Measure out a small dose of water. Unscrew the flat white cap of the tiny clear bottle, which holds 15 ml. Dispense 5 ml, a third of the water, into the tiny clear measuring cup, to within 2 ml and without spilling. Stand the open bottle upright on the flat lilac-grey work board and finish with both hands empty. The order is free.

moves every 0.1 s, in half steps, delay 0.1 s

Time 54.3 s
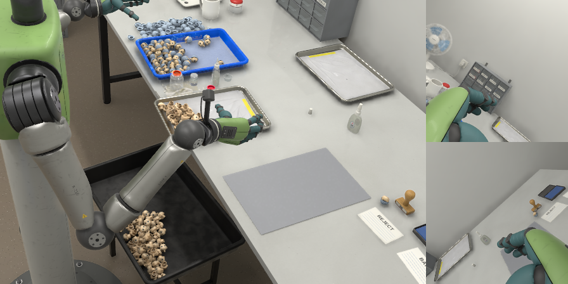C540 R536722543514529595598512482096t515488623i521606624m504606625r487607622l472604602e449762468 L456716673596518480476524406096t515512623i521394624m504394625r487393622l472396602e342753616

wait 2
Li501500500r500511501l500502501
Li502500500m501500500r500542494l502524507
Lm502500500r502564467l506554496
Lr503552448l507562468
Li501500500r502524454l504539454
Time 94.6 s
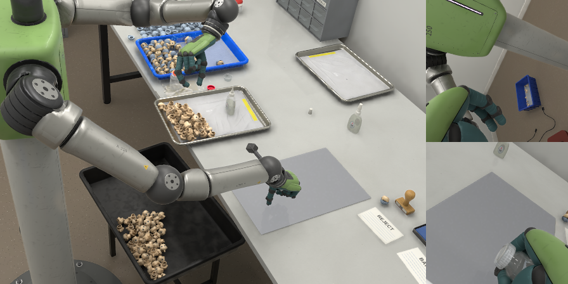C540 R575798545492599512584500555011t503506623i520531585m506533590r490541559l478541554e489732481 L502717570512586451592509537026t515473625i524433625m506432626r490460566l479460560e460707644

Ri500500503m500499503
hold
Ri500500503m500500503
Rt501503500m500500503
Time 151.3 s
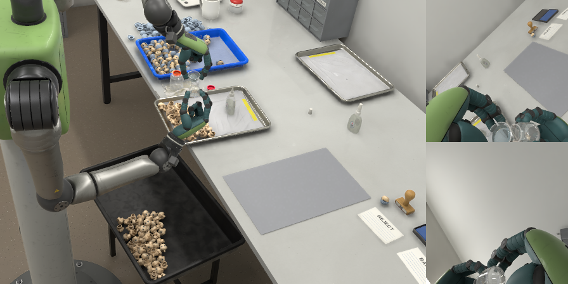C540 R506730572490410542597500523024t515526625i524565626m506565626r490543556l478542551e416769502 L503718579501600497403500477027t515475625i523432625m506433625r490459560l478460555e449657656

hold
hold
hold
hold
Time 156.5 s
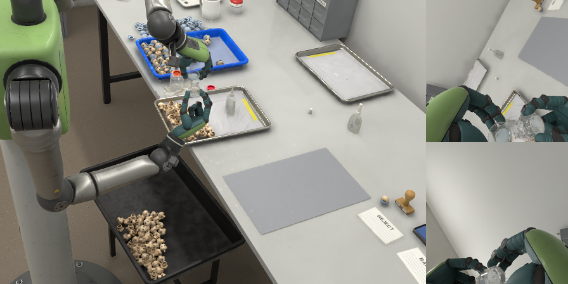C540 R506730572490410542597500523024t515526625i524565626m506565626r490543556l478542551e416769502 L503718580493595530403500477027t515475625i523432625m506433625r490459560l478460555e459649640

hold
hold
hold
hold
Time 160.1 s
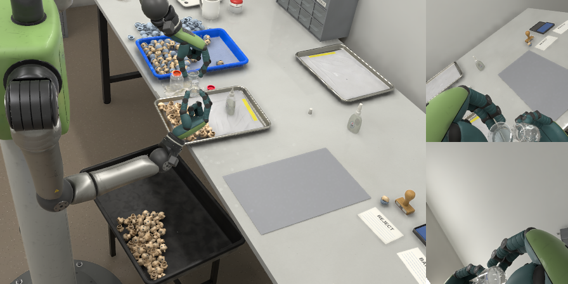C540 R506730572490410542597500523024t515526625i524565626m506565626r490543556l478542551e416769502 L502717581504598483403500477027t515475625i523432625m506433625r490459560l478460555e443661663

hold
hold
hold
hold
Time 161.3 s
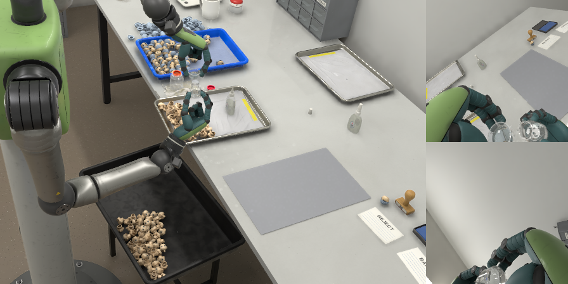C540 R507730571490409540595503531024t515526625i524565626m506565626r490543556l478542551e418770498 L503718584505598483403500475027t514474624i524432626m506432626r490459560l478460555e441663665

R512502486501466513500e526502461 L524530580500484500500
R512500486501466513500e526500464 L528532587500482500500
R513500485500468511500e528498465 L528532590500480500500
R512502486500468511500e529498467 L527532588500482500500
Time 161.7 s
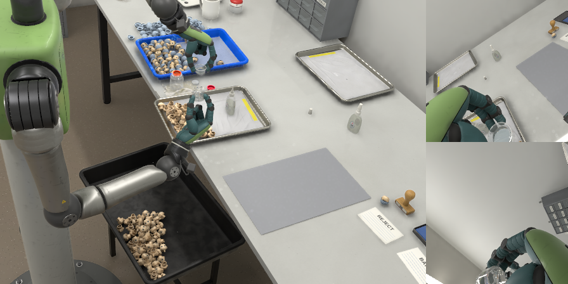C540 R509730567488408537582512557024t515526625i524565626m506565626r490543556l478542551e426770487 L509725603507598483408500462027t515475624i524432626m506433625r490459560l478460555e432669672

R512500486501466510500e530496471 L527534588500482500500
R512500486501466513500e530494474 L528532590501482499500
R512500486501468513500e530494474 L528532590501480499500
R512502486500468511500e536492471 L528532590500480500500
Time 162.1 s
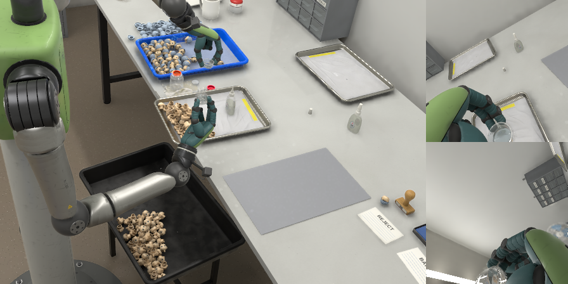C540 R512730564487407533563518575024t515526625i524565626m506565626r490543556l478542551e432769481 L516732622509598484414500450027t515475624i524432626m506433625r490459560l478460555e426673675

R512502486500466511500e540488467 L528532590500482500500
R512500486501466513500e543486467 L527534588503482500500
R512500486503468511500e539488477 L527536588503482500500
R513502485501468510500e531490489 L528540587500482500500
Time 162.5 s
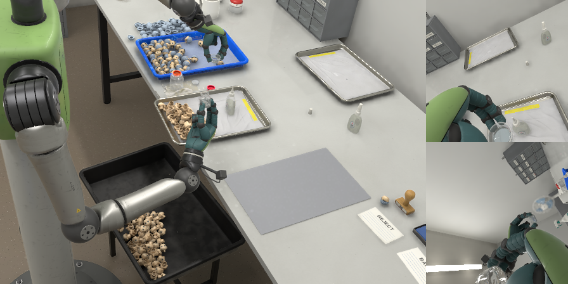C540 R514730561488405530541522589024t515526625i524565626m506565626r490543556l478542551e441766474 L522740642511598486422500438027t515475624i524432626m506433625r490459560l478460555e424676677

R512500486500466511500e526492498 L527546583500482500500
R512500486500466511500e525492501 L525552578501482499500
R512500486501466513500e525492503 L524558577501484499500
R510500487501468513500e524492508 L523562575501486499500
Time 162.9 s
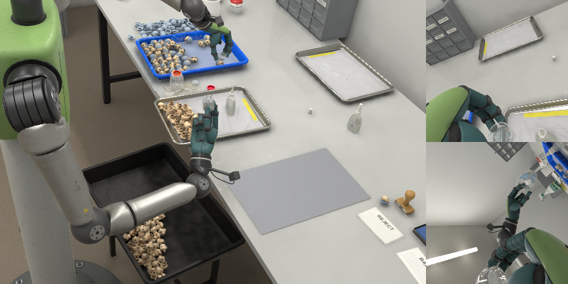C540 R517730558489404526515525596024t515526625i524565626m506565626r490543556l478542551e446764474 L528750660512598488430500428027t515475624i524432626m506433625r490459560l478460555e426681676

R510500487501468510500e524492510 L521562571501486499500
R512500486501468510500e525492515 L523562570500484500500
R512500486501466513500e524492516 L524564571500484500500m500502500
R510500487501466513500e525490517 L523564573501484499500
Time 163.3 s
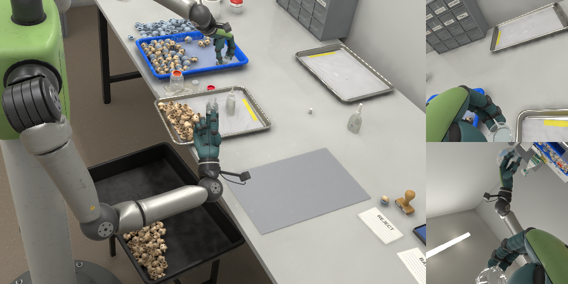C540 R519731555491403524489525596024t515526625i524565626m506565626r490543556l478542551e452763477 L533764676513598489439499421027t515475624i524432626m506433625r490459560l478460555e432687673

R510500487501468510500e529488510 L521562571501486499500
R510500485501468510500 L523564570501486499500
R510500485500468511500 L523568567501486499500
R510500487501472510500 L520572561500486500500
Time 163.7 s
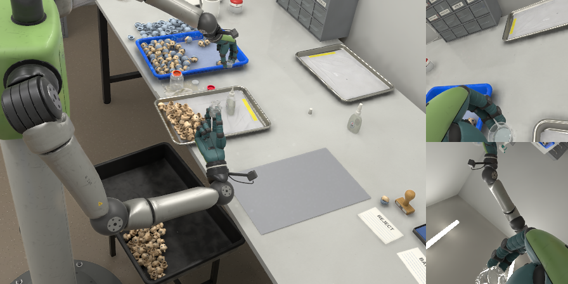C540 R521731552494402521463522590024t515526625i524565626m506565626r490543556l478542551e458759478 L538778691515598491448500415027t515475624i524432626m506433626r490459560l478460555e441697666

R506500494501484507500 L515574544500490500500
R501500499501494501500 L509574524501494499500
L504562510
R500500500500500500500 L503546503
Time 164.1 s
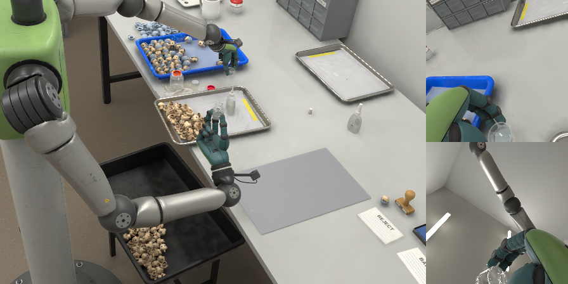C540 R522731551495402520453520586024t515526625i524565626m506565626r490543556l478542551e461758479 L541794700515598491453499412027t515475624i524432626m506433626r490459560l478460555e449711655

L501532501
R500500500 L501520499
L500510500
L500502500
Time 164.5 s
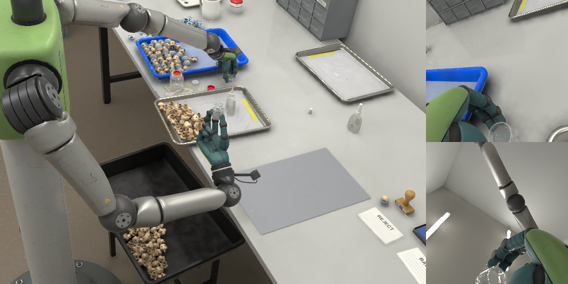C540 R522731551495402520453520586024t515526625i524565626m506565626r490543556l478542551e461758479 L541800700516598491453500412027t515475624i524432626m506433626r490459560l478460555e452716649

hold
hold
hold
hold
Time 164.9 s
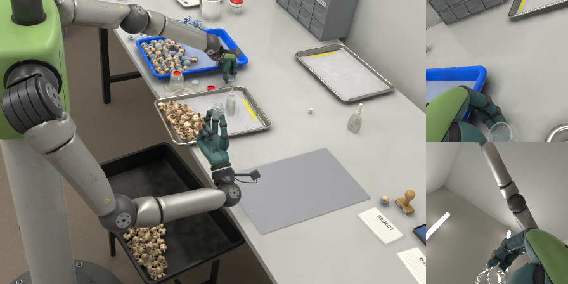C540 R522731551495402520453520586024t515526625i524565626m506565626r490543556l478542551e461758479 L541801700516598492453500412027t515475624i524432626m506433626r490459560l478460555e452716649

hold
hold
Lt501497500i500501500m500502500
Lt500499500i500501500m500501500
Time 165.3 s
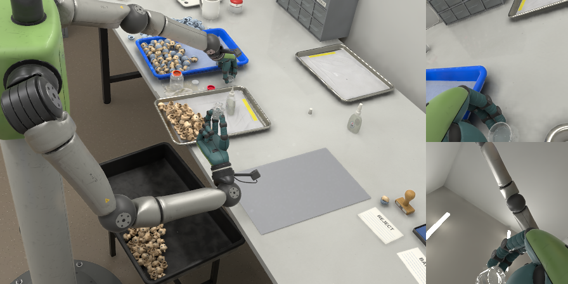C540 R522731551495402520453520586024t515526625i524565626m506565626r490543556l478542551e461758479 L541800700516598492453500412027t515475624i524432626m506433626r490459560l478460555e452716650

Lt500501500i500499500m500499500
Lt500502500i500498500m500498500
Lt500502500i500497500m500497500
Lt500503500i500497500m500497500
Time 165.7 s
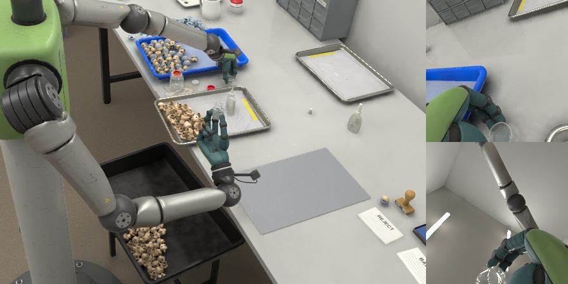C540 R522731551495402520453520586024t515526625i524565626m506565626r490543556l478542551e461758479 L541800700516598492453500412031t515477625i524430626m506431626r490459560l478460555e452716650

Lt500505500i500495500m500493500r500500502l500500502
Lt500504500m500495499l500501503
Ll501501503
Lr500500502l501501503
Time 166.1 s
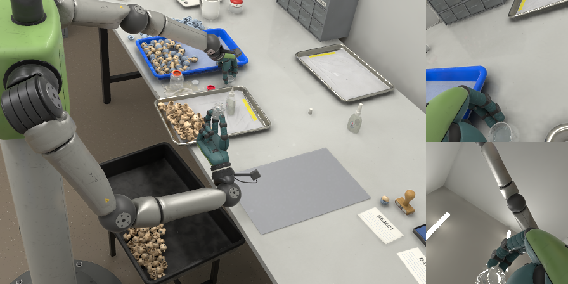C540 R522731551495402520453520586024t515526625i524565626m506565626r490543556l478542551e461758479 L541800700516598492453500412041t515481625i524425626m506425626r490459562l478460557e452716650

Lr500500502
Lr500500502
L500494500r500500502
L500480500
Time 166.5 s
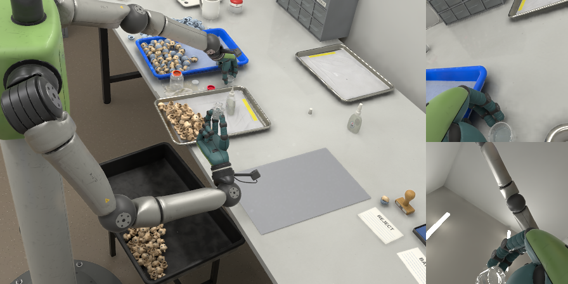C540 R522731551495402520453520586024t515526625i524565626m506565626r490543556l478542551e461758479 L541800700516598492453500412042t515481625i524425626m506425625r490459565l479461559e451715650

L500460500501500501500
L500442494501502504500e482440545
L500426480503508506500e479426548
L501412460505516511500
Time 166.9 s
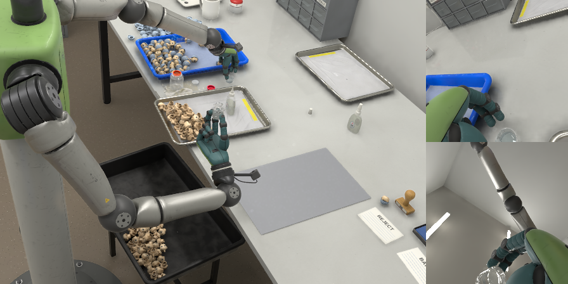C540 R522731551495402520453520586024t515526625i524565626m506565626r490543556l478542551e461758479 L541790699514599493452500412042t515481625i524425626m506425625r490459566l479461559e447704659

L501404446508520514500
L503402439510522516500
L501418429508520514500
L500446411504514510500e501456504
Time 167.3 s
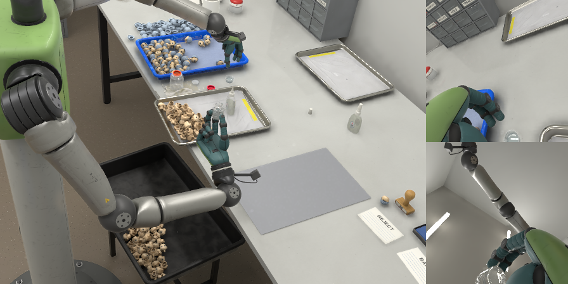C540 R522731551495402520453520586024t515526625i524565626m506565626r490543556l478542551e461758479 L541770687504600498440501420042t515481625i524425626m506425625r490459566l479461559e443689666

L499474395503508506500e509468495
L501492388e516484488
L499502392e520494483
L499504407e522496482
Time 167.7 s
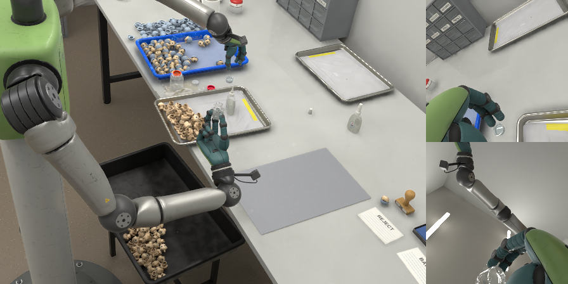C540 R522731551495402520453520586024t515526625i524565626m506565626r490543556l478542551e461758479 L540765665500600500436500423042t515481625i524425626m506425625r490459566l479461559e446685664

L500504428
L500502448
L499502467
hold
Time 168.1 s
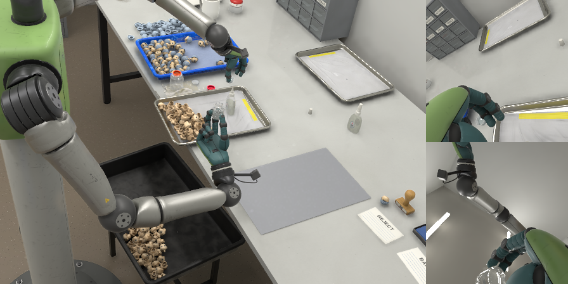C540 R522731551495402520453520586024t515526625i524565626m506565626r490543556l478542551e461758479 L540766651500600500436500423042t515481625i524425626m506425625r490459566l479461559e449685661

L500500497
hold
hold
L500518497t500499500i500502500m500501500
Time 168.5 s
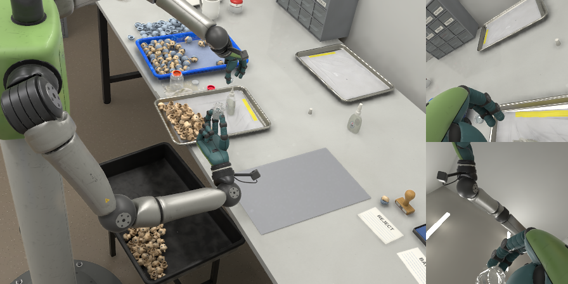C540 R522731551495402520453520586024t515526625i524565626m506565626r490543556l478542551e461758479 L540766650500600500436500423042t515481625i524425626m506425625r490459566l479461559e449685661

L501538496t500494499i500504499m500502499r500500499l500500499
L501554496t500497500i500503500m500502500r500500501l500500501
L500560497t500497500i500502500m500501500r500501500l500500501e513528485
L500556497t500497500i500502500m500502500r500500499l500500499e512524486
